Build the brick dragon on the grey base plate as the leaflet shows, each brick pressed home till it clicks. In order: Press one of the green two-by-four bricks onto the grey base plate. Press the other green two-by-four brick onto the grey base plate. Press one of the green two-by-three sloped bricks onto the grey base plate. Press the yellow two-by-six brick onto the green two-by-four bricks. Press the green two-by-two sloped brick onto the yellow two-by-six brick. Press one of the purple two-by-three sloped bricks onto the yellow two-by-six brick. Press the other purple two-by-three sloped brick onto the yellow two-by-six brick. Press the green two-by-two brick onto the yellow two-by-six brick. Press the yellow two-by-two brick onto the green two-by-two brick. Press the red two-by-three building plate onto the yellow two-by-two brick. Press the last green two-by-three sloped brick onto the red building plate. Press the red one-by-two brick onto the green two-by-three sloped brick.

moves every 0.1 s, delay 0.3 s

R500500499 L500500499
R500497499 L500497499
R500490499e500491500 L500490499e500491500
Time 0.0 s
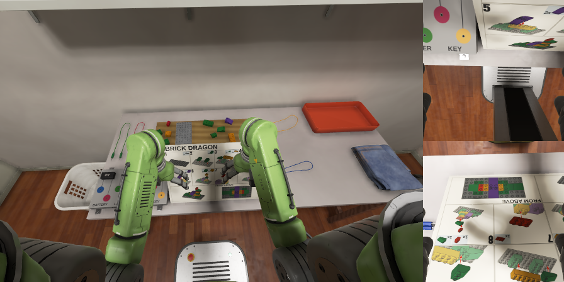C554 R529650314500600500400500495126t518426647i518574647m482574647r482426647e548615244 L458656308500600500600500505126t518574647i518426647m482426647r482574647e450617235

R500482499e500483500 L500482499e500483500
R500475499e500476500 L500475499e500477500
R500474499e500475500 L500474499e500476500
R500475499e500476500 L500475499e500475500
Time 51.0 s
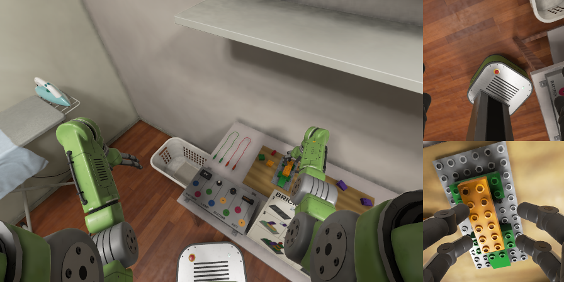C554 R610705352500600500567500426044t519470646i518530646m482530646r482470646e573624287 L411656318500600500581500558126t518574647i518426647m482426647r482574647e443617252

R516499485500541499500
R517499485500541499500
R517499485500541500500
R517499485500541500500
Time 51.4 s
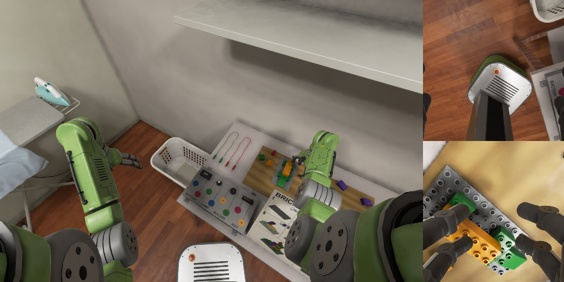C554 R617705346500600500515500401044t519470646i518530646m482530646r482470646e575626284 L411656318500600500581500558126t518574647i518426647m482426647r482574647e442617252

R517499485500541500500
R516499485500541500500
R516499485500541500500
R517499485500541500500
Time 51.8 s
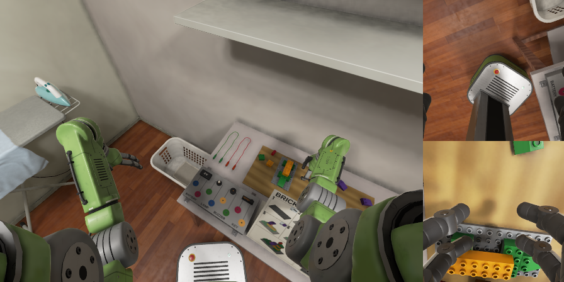C554 R623705341500600500463500407044t519470646i518530646m482530646r482470646e577627281 L411656318500600500581500558126t518574647i518426647m482426647r482574647e443617252

R517499485500541500500
R516500484500541500500
R515503486500539500500
R514507487500535499500
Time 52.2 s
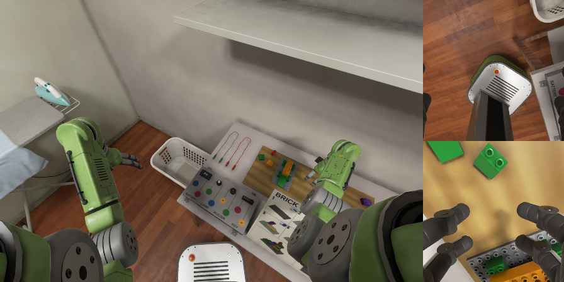C554 R631705334500600500413500451044t519470646i518530646m482530646r482470646e580628278 L411656318500600500581500558126t518574647i518426647m482426647r482574647e443617252

R511512490500528499500
R507516492500520500500
R505513495500512500500
R502508497500505500500
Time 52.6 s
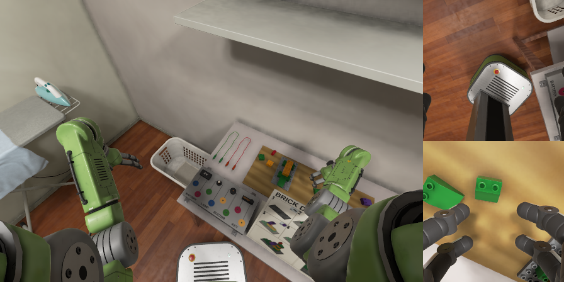C554 R637707330500600500400500498044t519470646i518530646m482530646r482470646e583629277 L411656318500600500581500558126t518574647i518426647m482426647r482574647e442617252

R500503498
hold
hold
hold
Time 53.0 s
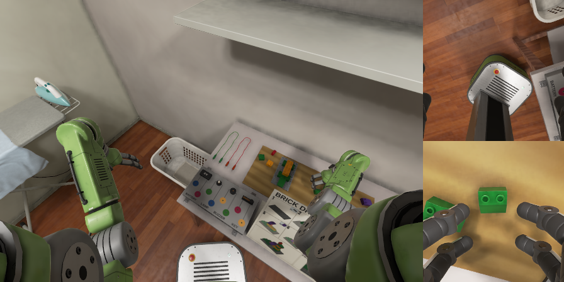C554 R640713327500600500402500518044t519470646i518530646m482530646r482470646e585629277 L410656318500600500581500558126t518574647i518426647m482426647r482574647e442617252

R499503500
R499508500
R499511500
R499511500
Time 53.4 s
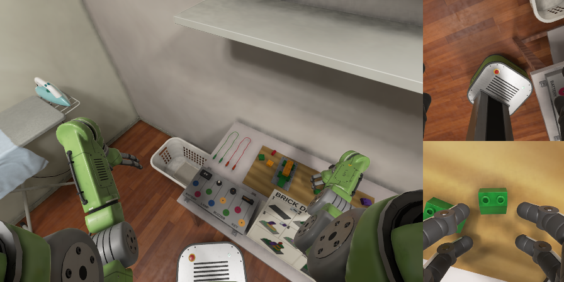C554 R640713327500600500402500518044t519470646i518530646m482530646r482470646e585629277 L411656318500600500581500558126t518574647i518426647m482426647r482574647e443617252

R499509499500501500500
R500505499
hold
hold
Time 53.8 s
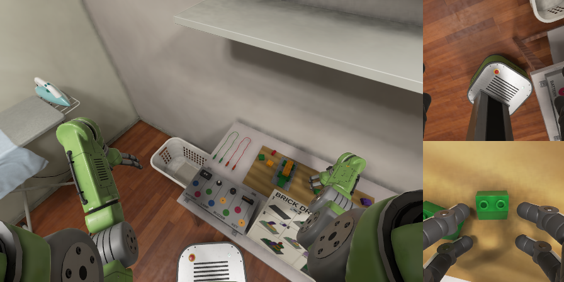C554 R640718328500600500402500518044t519470646i518530646m482530646r482470646e586629278 L411656318500600500581500558126t518574647i518426647m482426647r482574647e442617252

hold
R499499499t500505500i500495500m500495500r500505500
Rt500510500i500490500m500490500r500511500
Rt500511500i500489500m500489500r500511500
Rt500511500i500489500m500489500r500511500
Rt500499500i500499500m500496500r500504500
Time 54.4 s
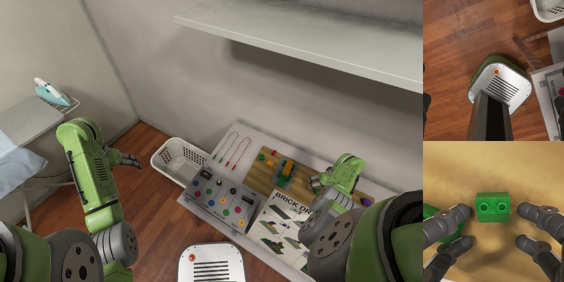C554 R640719328500600500402500518043t519471646i518530646m482530646r482471646e587628279 L411656318500600500581500558126t518574647i518426647m482426647r482574647e442617252

Rt500511496i500483494m500486495r500514494
Rt500522489i500466483m500472485r500528484
Rt500532483i500457474m500463476r500537475
R499497499i500458475m500474483r500526483
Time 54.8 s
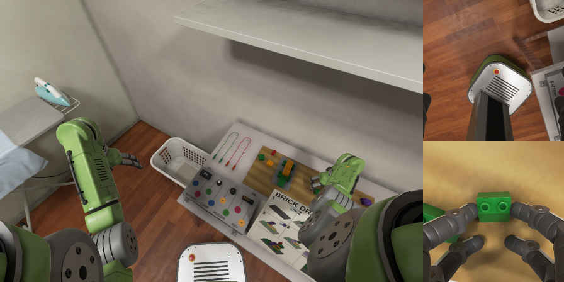C554 R640719328500600500402500518028t519479647i518523647m482518646r482483646e587628279 L411656318500600500581500558126t518574647i518426647m482426647r482574647e442617252

R499494499t499532483i500456474m500474484r500526484
R499487499500499500500t499532484r500525485
R498479500500497500500
R495474500500492500500
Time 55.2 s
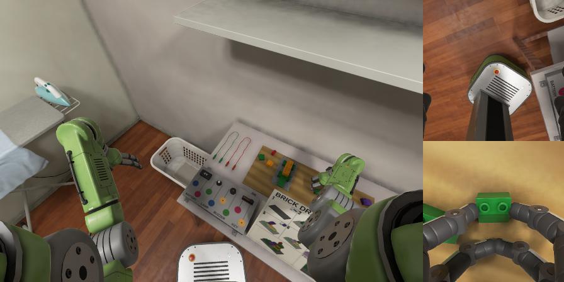C554 R640719327500600500402500518025t519480646i518521646m482505640r482496639e587629278 L411656318500600500581500558126t518574647i518426647m482426647r482574647e442617252

R491470501500486500500
R486471502500477500500
R482477503500469500500
R478485504500463500500
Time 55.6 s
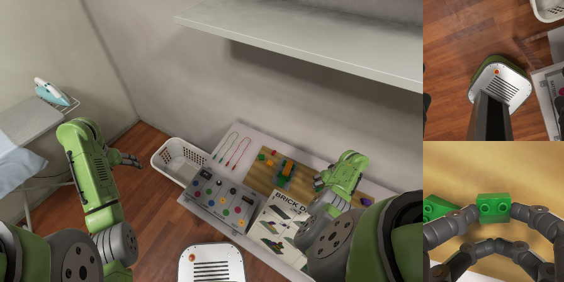C554 R639711328500600500401500513024t518481646i518521646m482505641r482496640e584629277 L411656318500600500581500558126t518574647i518426647m482426647r482574647e442617252

R477492504500460500500
R476498504499458501500
R476499504499457501500
R476500504500458500500
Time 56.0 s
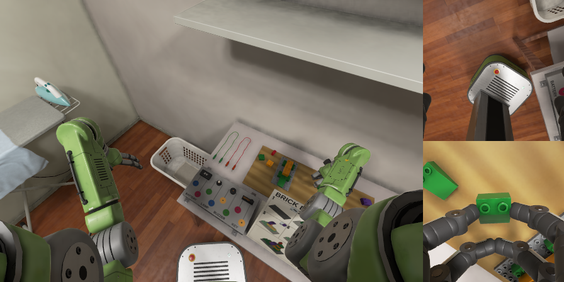C554 R632702329501600500404501472024t518481646i518521646m482505641r482496640e578630274 L411656318500600500581500558126t518574647i518426647m482426647r482574647e443617252

R476499504501458500500
R476499504500458500500
R476499504500458500500
R476500504500458501500
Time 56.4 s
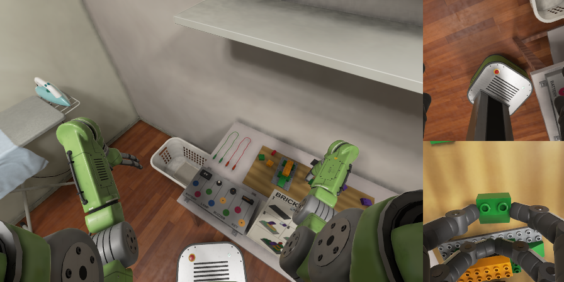C554 R622701331500600500438500421024t518481646i518521646m482505641r482496640e573631272 L411656318500600500581500558126t518574647i518426647m482426647r482574647e442617252

R476500505500458501500
R477500504500458500500
R477499504500458500500
R477499504500459501500
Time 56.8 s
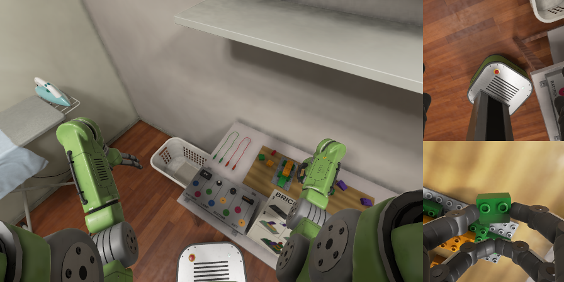C554 R612701334500600500495500400024t518481646i518521646m482505641r482496640e568632271 L411656318500600500581500558126t518574647i518426647m482426647r482574647e443617252

R477500504500460501500
R481502503501465500500t501531484i499456474r500526483
R485507502500473500500i499456474
R490509501500482501500i498456474
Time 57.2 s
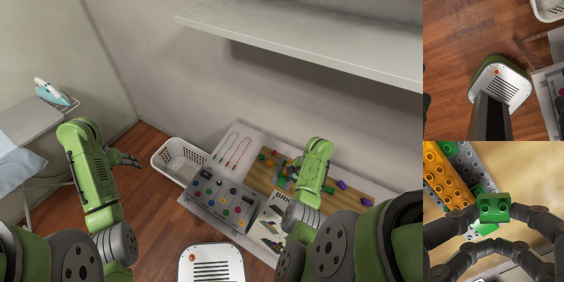C554 R602701336500600499553499415024t518481646i518521646m482505641r482496640e564632269 L411656318500600500581500558126t518574647i518426647m482426647r482574647e443617252

R494508500500490501500i498456474
R497505500501495500500i498456474
Ri498456474e501492502
Ri499456474
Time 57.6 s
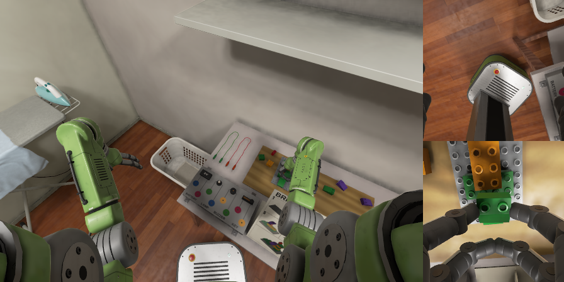C554 R596704337500600499583499444024t519481646i518521646m482506641r482496640e562632269 L411656318500600500581500558126t518574647i518426647m482426647r482574647e443617252

Ri499456474
Ri499456474
R500501499i499456474
R499505498500500500500i499456474
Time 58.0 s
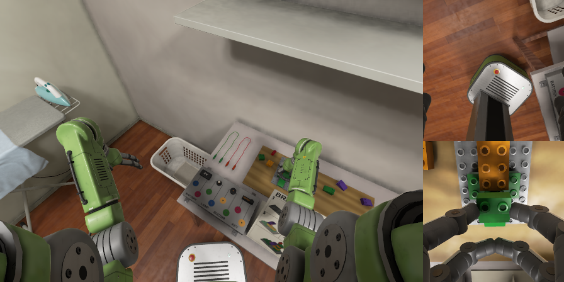C554 R595705337500600500585500447024t519481646i518521646m482506641r482496640e561631269 L411656318500600500581500558126t518574647i518426647m482426647r482574647e443617252

R499509497i499456474
R500511498i499456474
R500510499i499456474
R500507500i499456474
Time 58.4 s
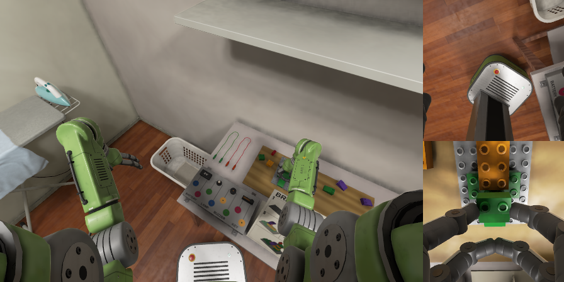C554 R595706337500600500585500447024t519481646i518521646m482506641r482496640e561632269 L411656318500600500581500558126t518574647i518426647m482426647r482574647e443617252

R500506499i499456474
R500504500i499456474
R500504499i499456474
R500505498
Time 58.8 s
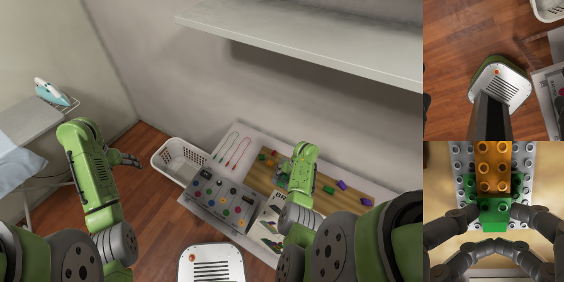C554 R595711337500600500585500447024t519481646i518521646m482506641r482496640e561633269 L411656318500600500581500558126t518574647i518426647m482426647r482574647e443617252

R499508497
R499512497
R499513497
hold
